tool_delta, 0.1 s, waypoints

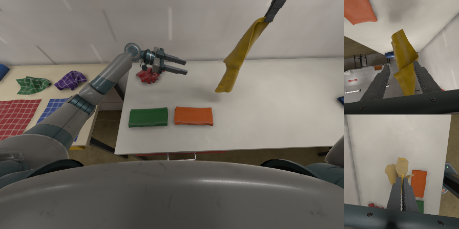R 355 224 523, 0 100 0, -12 0 -99, 4. L 63 446 516, 94 35 5, -4 -3 100, 60. Base. Head 0 62. Camera 1548, 0 88 47, 100 0 0

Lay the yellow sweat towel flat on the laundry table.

R493505500500500513497 L494496498497500501500 B500500500 E499498
